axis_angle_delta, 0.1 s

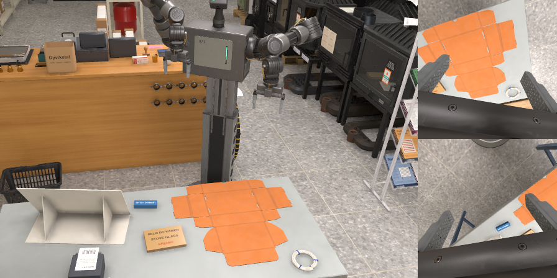R 366 -115 1331, 0 0 -100, 0 100 0, 110. L 502 383 1292, 0 0 -100, 0 100 0, 110. Base. Camera 2220 621 2162, -82 -24 -52, -31 95 4

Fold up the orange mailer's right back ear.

right position: 0.3 -0.2 -0.1; rotation: 0.48 0.86 -0.17 0.2
left position: 0.3 -0.1 -0.1; rotation: 0.42 0.91 -0.04 0.2
base: 1.1 0.0 0.9
